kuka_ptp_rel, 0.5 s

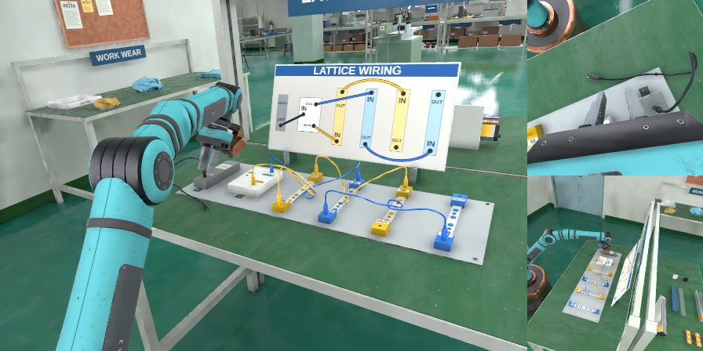R joints -8 38 55 17 112 35, 902 185 94, -46 20 -86, 40 92 0, 33. Camera -28 -393 503, 85 36 -39, 35 -93 -9

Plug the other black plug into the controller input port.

PTP_REL {A1 -2.05, A2 -2.65, A3 4.68, A4 -9.25, A5 0.05, A6 -19.14}
GRIP(36.2)
